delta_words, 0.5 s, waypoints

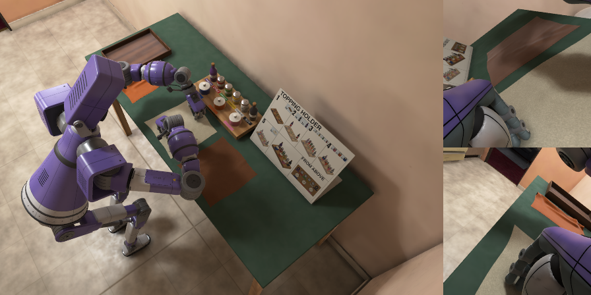R -289 1352 907, 0 100 2, -62 -1 79, 15, tips 15 24 124, 24 54 126, 6 54 126, -10 40 66. L -140 1352 1008, 1 100 -1, -61 1 79, 7, tips 15 -27 124, 24 -49 125, 7 -48 126, -10 -40 66. Base. Camera 1367, -1 85 52, 100 1 0

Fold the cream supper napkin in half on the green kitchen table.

R right 1 down 3 near 1 tipaway 0 close 12t500509498i500493499m500496498r500500498 L down 2 away 1 tipaway 0 close 7t501486497i498505498m499505497r500500495 B500500500
